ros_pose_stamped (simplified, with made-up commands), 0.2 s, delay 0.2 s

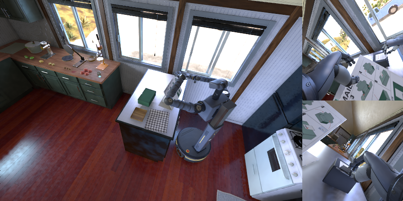R 665 -74 100, 52 47 -71, 53 48 71, 0, tips 15 38 124, 23 52 125, 6 52 124, -10 40 66, -21 39 59. L 520 176 312, 40 -14 -91, -85 31 -42, 42, tips 15 -18 124, 24 -75 125, 6 -75 125, -10 -41 66, -21 -39 60. Base. Camera -505 1144 1327, 59 -35 -73, -47 -88 4
right_pose: {position: {x: 0.6654, y: -0.0735, z: 0.1004}, orientation: {x: 0.375, y: 0.845, z: 0.349, w: 0.155}}
right_gripper: {position: 0.0000}
right_thumb: {thumb_x: 0.0153, thumb_y: 0.0381, thumb_z: 0.1237}
right_index: {index_x: 0.0235, index_y: 0.0515, index_z: 0.1249}
right_middle: {middle_x: 0.0060, middle_y: 0.0522, middle_z: 0.1244}
right_ring: {ring_x: -0.0098, ring_y: 0.0402, ring_z: 0.0656}
right_little: {little_x: -0.0210, little_y: 0.0392, little_z: 0.0592}
left_pose: {position: {x: 0.5199, y: 0.1756, z: 0.3116}, orientation: {x: -0.561, y: 0.799, z: -0.178, w: 0.125}}
left_gripper: {position: 0.0417}
left_thumb: {thumb_x: 0.0150, thumb_y: -0.0184, thumb_z: 0.1245}
left_index: {index_x: 0.0239, index_y: -0.0752, index_z: 0.1254}
left_middle: {middle_x: 0.0064, middle_y: -0.0751, middle_z: 0.1252}
left_ring: {ring_x: -0.0096, ring_y: -0.0405, ring_z: 0.0662}
left_little: {little_x: -0.0214, little_y: -0.0390, little_z: 0.0596}
base: {forward: 0.0000, left: 0.0000, turn_left: 0.000}

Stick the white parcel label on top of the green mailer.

right_pose: {position: {x: 0.6635, y: -0.0700, z: 0.1844}, orientation: {x: 0.376, y: 0.841, z: 0.356, w: 0.160}}
right_thumb: {thumb_x: 0.0163, thumb_y: 0.0522, thumb_z: 0.1188}
right_index: {index_x: 0.0216, index_y: 0.0427, index_z: 0.1221}
right_middle: {middle_x: 0.0055, middle_y: 0.0447, middle_z: 0.1214}
right_ring: {ring_x: -0.0098, ring_y: 0.0401, ring_z: 0.0603}
right_little: {little_x: -0.0201, little_y: 0.0397, little_z: 0.0550}
left_pose: {position: {x: 0.5195, y: 0.1760, z: 0.3119}, orientation: {x: -0.561, y: 0.799, z: -0.178, w: 0.125}}
left_gripper: {position: 0.0420}
left_thumb: {thumb_x: 0.0154, thumb_y: -0.0184, thumb_z: 0.1247}
left_middle: {middle_x: 0.0064, middle_y: -0.0752, middle_z: 0.1253}
left_ring: {ring_x: -0.0096, ring_y: -0.0406, ring_z: 0.0663}
left_little: {little_x: -0.0213, little_y: -0.0390, little_z: 0.0601}
